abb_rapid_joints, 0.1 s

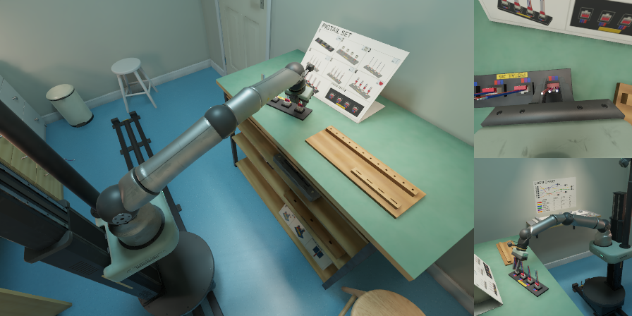R joints 3 65 36 38 -32 54 -1, 848 138 55, 46 16 -87, 33 -94 0, 24. Torso joints 379. Base. Camera 224 -467 697, 26 58 -77, 87 -49 -8
MoveAbsJ [2.7,64.9,36.0,38.2,-32.0,54.1,-0.8], vmax, fine, tool0;
g_MoveTo 24.0;
Set_torso [378.7];
Set_base [0.0,0.0,0.0];

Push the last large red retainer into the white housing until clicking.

MoveAbsJ [2.8,65.0,35.9,38.5,-32.0,53.7,-0.7], vmax, fine, tool0;
g_MoveTo 39.0;
Set_base [0.0,-0.1,0.0];
